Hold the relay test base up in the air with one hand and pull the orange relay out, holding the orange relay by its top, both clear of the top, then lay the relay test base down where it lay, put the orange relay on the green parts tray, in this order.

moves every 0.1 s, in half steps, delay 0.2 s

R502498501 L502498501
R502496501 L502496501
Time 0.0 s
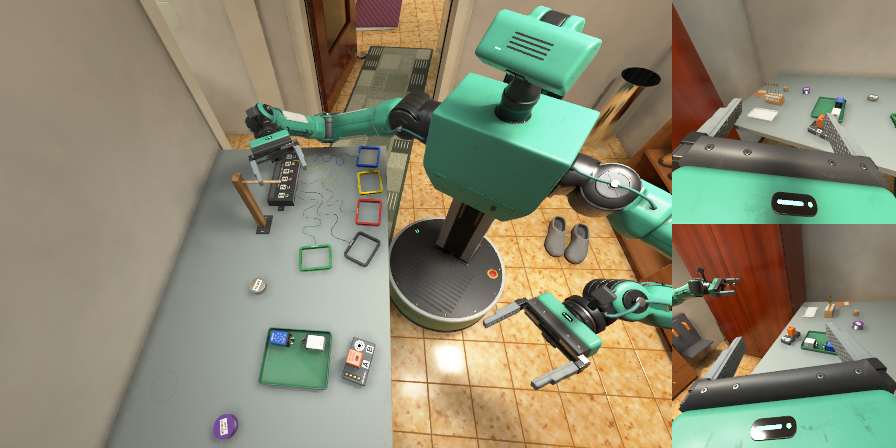C557 R448648382537511408407499463110e469704489 L559654273408512462467529590110e700661283

R502488501e500490500 L502490501e498492499
R502478501e500480500 L502480501e498482499
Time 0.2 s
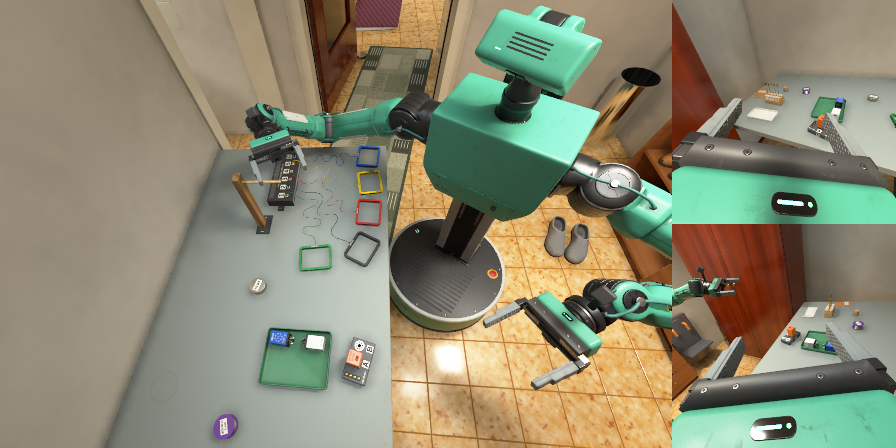C557 R448648382537511408407499463110e469704489 L559654273408512462467529590110e700661283

R502470501e500470500 L502470501e498470499
R502462501e500464500 L502462501e498464499
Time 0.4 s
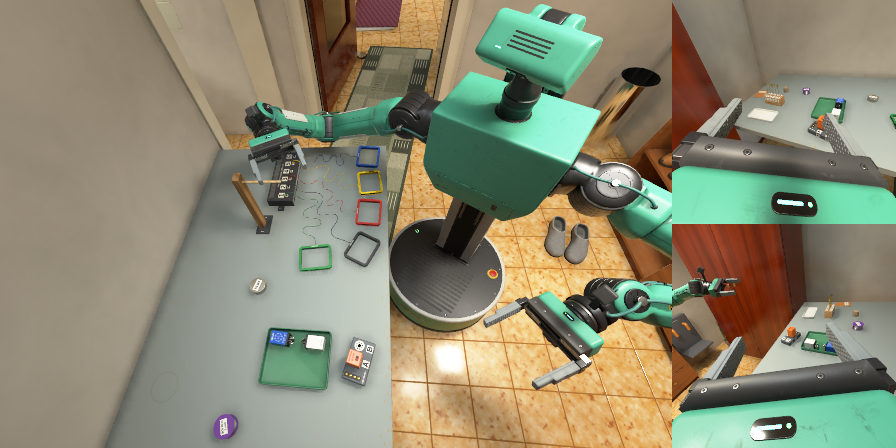C557 R448646382537511408407499463110e469702489 L559652273408512462467529590110e700659283

R500454502e498456499 L502454501e498460499
R502448501e496452499 L502448501e497458497
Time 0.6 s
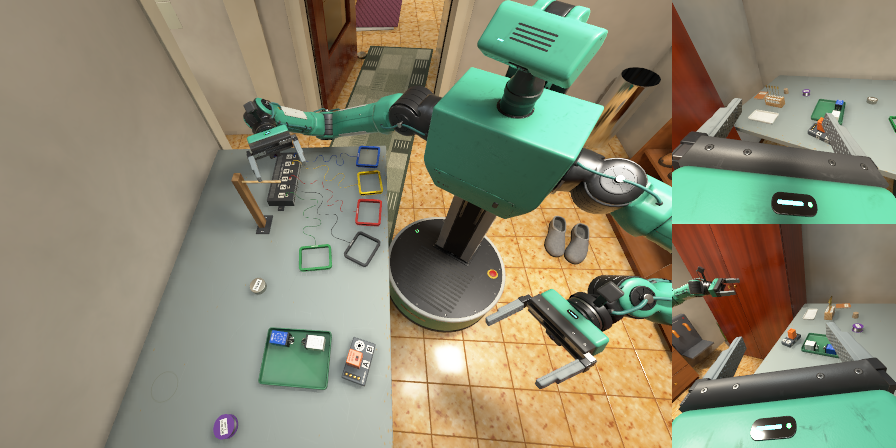C557 R448642382537511408407499463110e469698489 L559648273408512462467529590110e700654283

R502446501e494450501 L500446502e497456497
R502454501e496454501 L500454502e497460497
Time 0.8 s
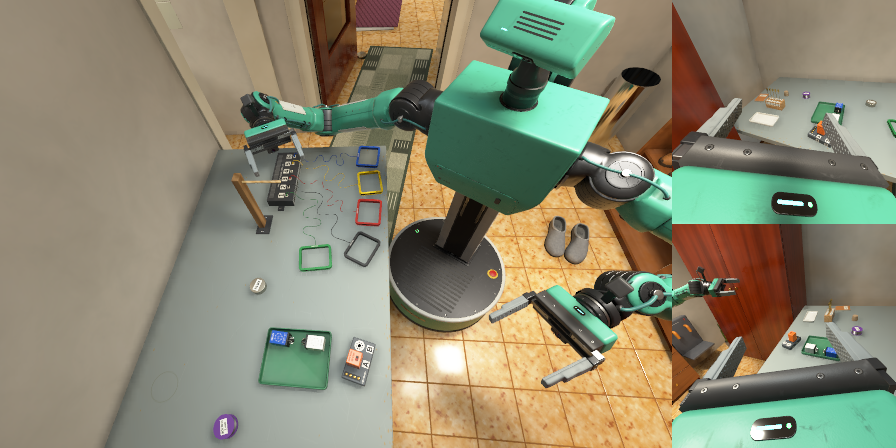C557 R448636382537511408407499463110e468693489 L559642273408512462467529590110e700650283

R502462501e500462500 L502462500e500464498
R502460501e500462498 L502462500e500464500
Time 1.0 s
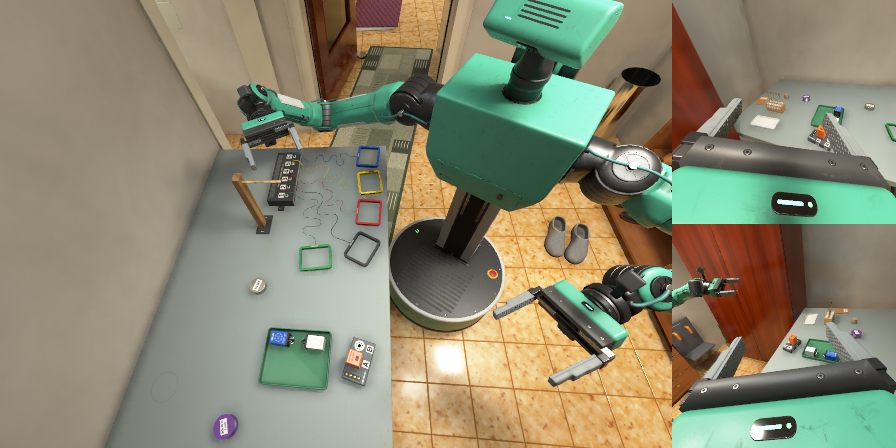C557 R448631382537511408407499463110e468687489 L559637273408512462467529590110e700645282

R502460501e500462498 L502460501e500462500
R502460501e500460500 L502458501e498460499
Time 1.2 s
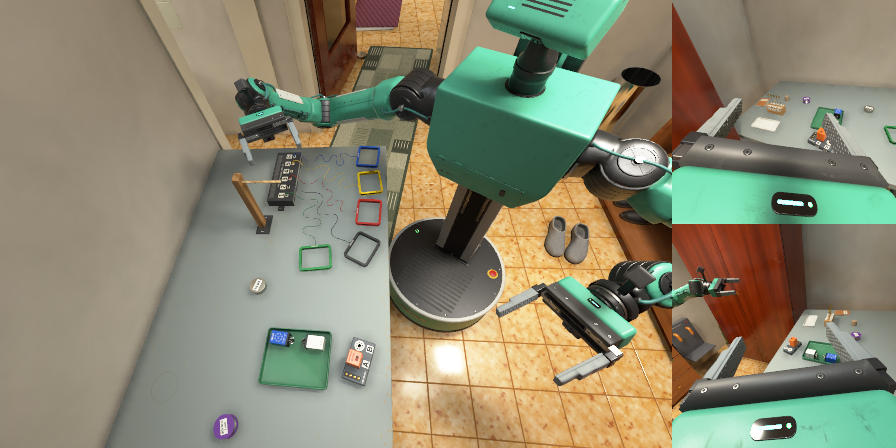C557 R448627382537511408407499463110e468683489 L559633273408512462467529590110e700641282

R502460501e500460500 L502458501e500462498
R502460501e500460500 L502460501e500462500
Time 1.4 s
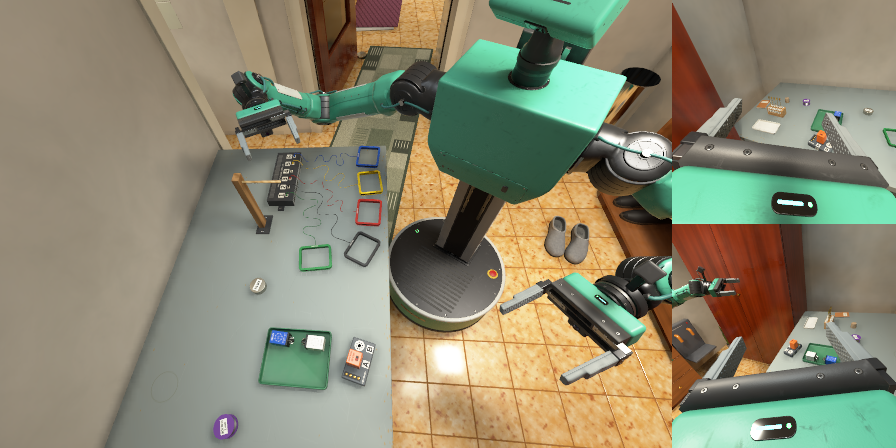C557 R448623382537511408407499463110e468679489 L559628273408512462467529590110e700636282

R502458501e500458500 L502460501e498460499
R502456501e498456500 L502456501e498460499
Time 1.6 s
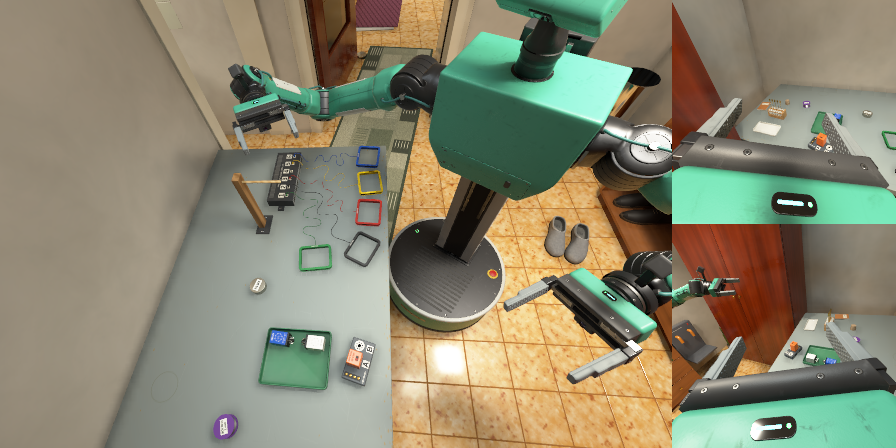C557 R448618382537511408407499463110e468675489 L559624273408512462467529590110e700632282

R502456501e498458499 L502456501e498460499
R502460501e500462498 L502462501e498462499
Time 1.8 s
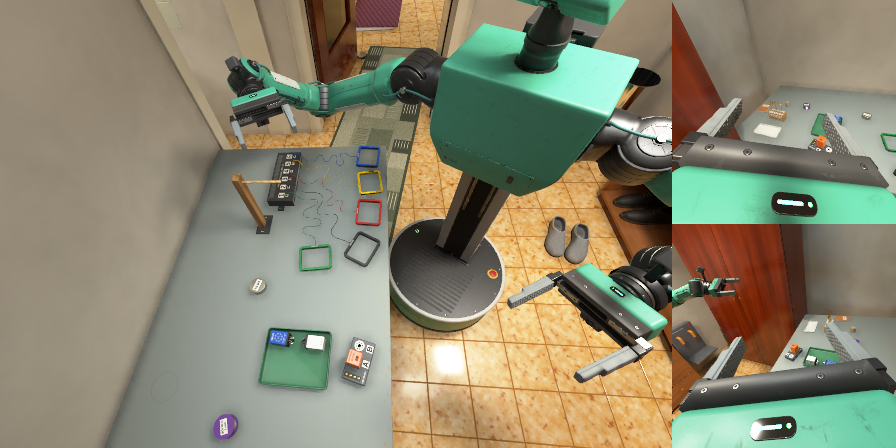C557 R448614382537511408407499463110e468670490 L559619273408512462467529590110e700627282

R502460501e500460500 L502460501e498462499
R502458501e500458500 L502458501e498460499
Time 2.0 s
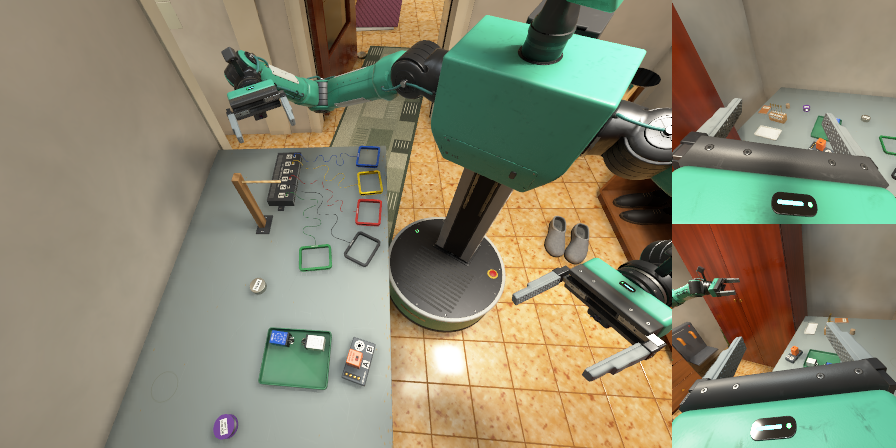C557 R448609382537511408407499463110e468666489 L559615273408512462467529590110e700623282

R502458501e500458500 L502458501e498460499
R502456501e500458498 L502456501e498458499
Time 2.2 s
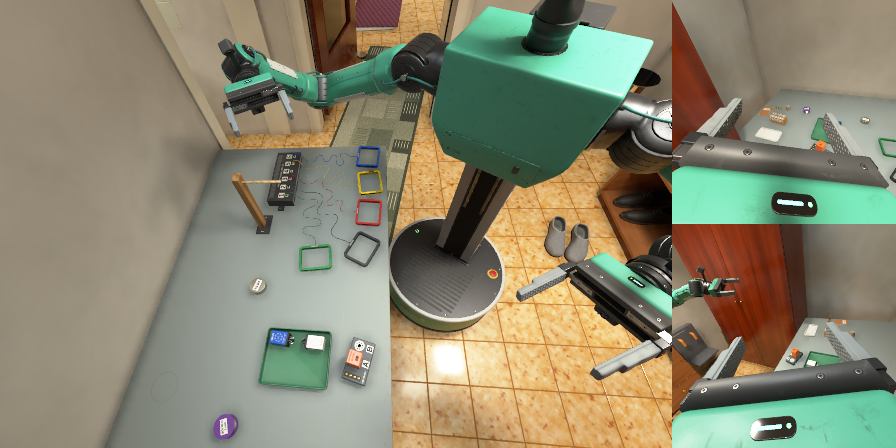C557 R448605382537511408407499463110e468661489 L559611273408512462467529590110e700619282

R502456501e500456500 L502456501e498458499
R502456501e500456500 L502456501e498458499
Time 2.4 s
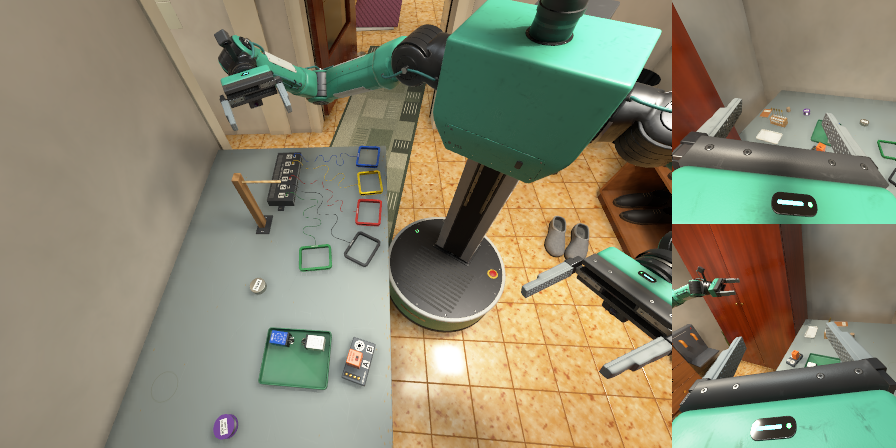C557 R448600382537511408407499463110e468657489 L559606273408512462467529590110e700614282

R502454501e498456500 L502456501e498458499
R502458501e498458500 L502458501e498460499
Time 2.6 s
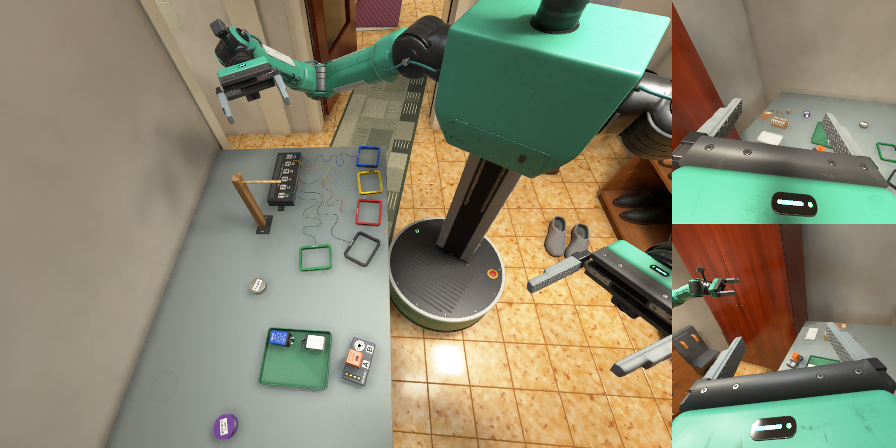C557 R448595382537511408407499463110e468652489 L559601273408512462467529590110e700609282

R502462501e500462500 L502460501e498462499
R502468501e504466499 L502468501e500464500
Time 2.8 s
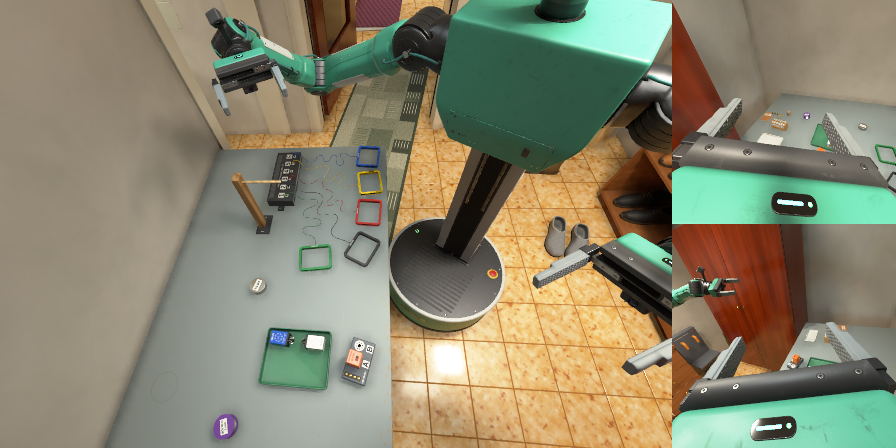C557 R448591382537511408407499463110e468647489 L559597273408512462467529590110e700605282

R502476501e506474499 L502478501e500470500
R502486501 L502488501e502484500
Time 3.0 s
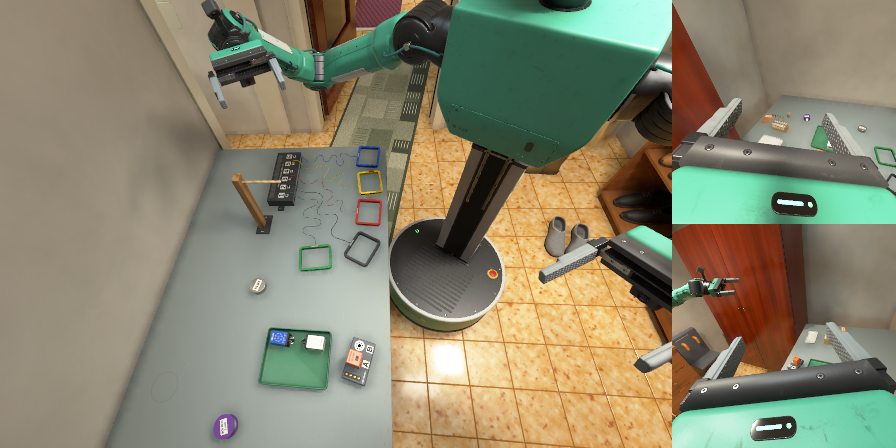C557 R448587382537511408407499463110e469643489 L559593273408512462467529590110e700600283

hold
L502496501
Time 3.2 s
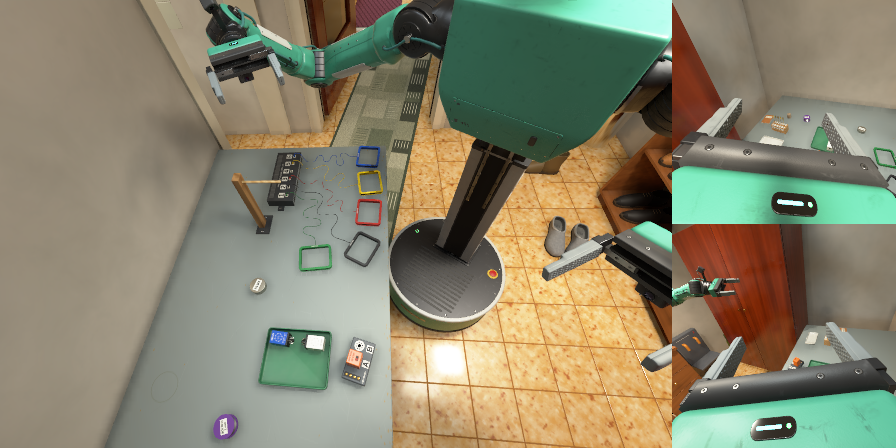C557 R448586382537511408407499463110e469642489 L559592273408512462467529590110e700598283

hold
hold
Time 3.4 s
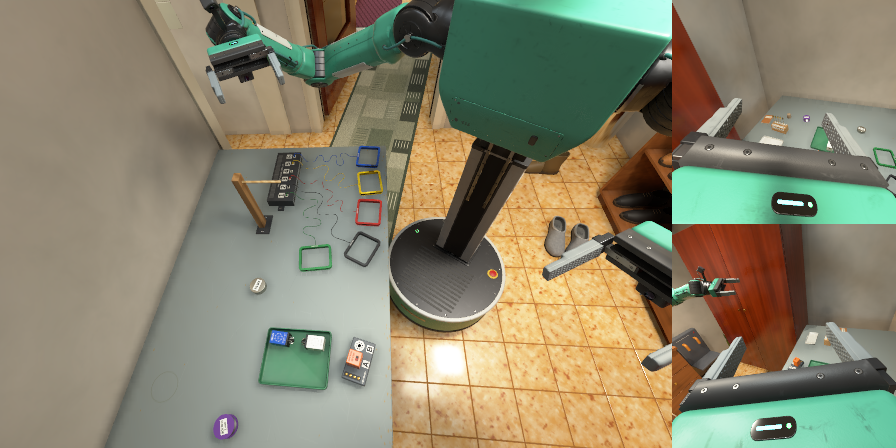C557 R448586382537511408407499463110e469642489 L559592273408512462467529590110e700598283

hold
L488516503504496499482
L474540502509490496500
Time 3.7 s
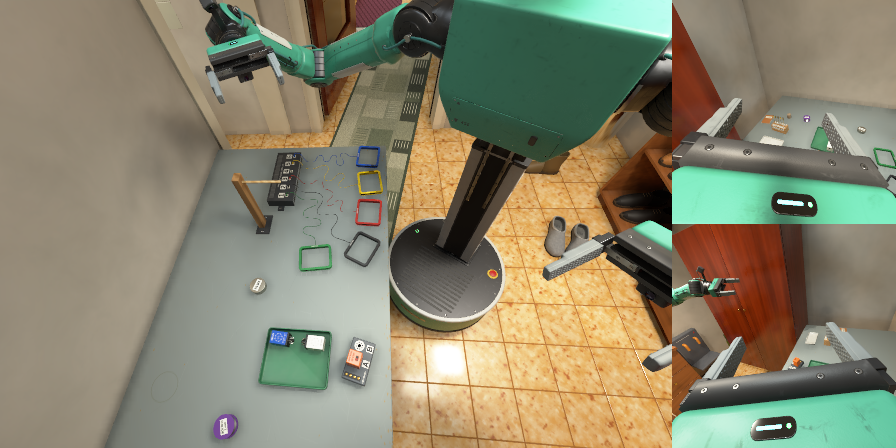C557 R448586382537511408407499463110e469642489 L559592273408512462467529590110e700598283

L456566504515484492500
L447586510518478490500
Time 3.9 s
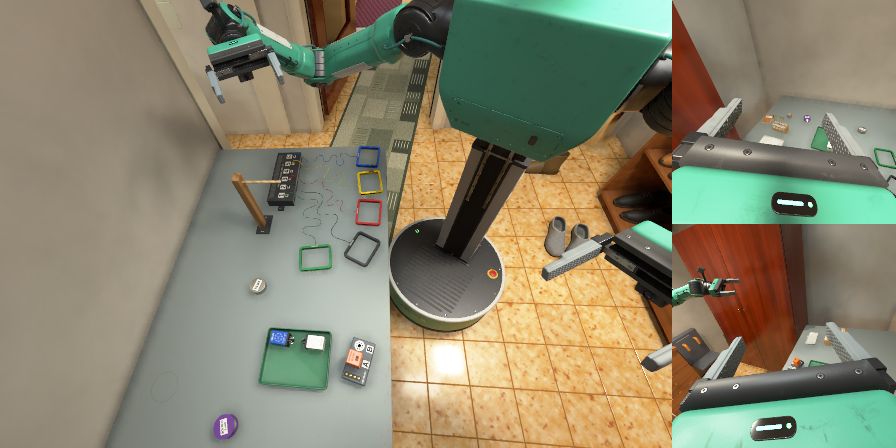C557 R449586382537511408407499463110e469642489 L557595273409514460465528590100e696602279

R500498502 L442596514522474489500
L440596514522474491500
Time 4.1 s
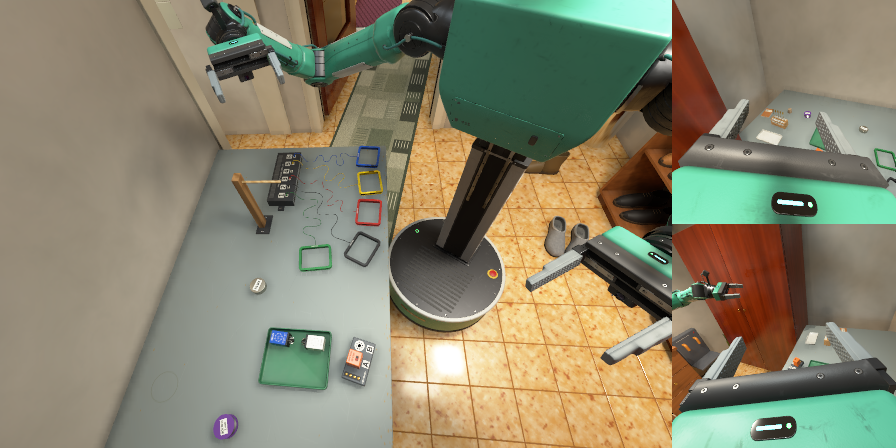C557 R448586382537511408407499463110e469642489 L552603274413519455460523589092e684611273

L438598515522474489500
L442598514522474489500
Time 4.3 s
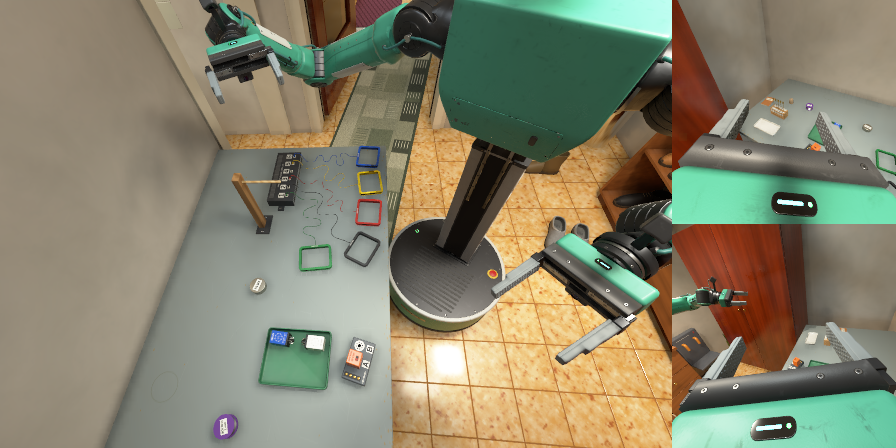C557 R448586381537511408407499463110e469642489 L545614274418527449452517586092e671621269

L440600514522474489500
L440600514522474489500
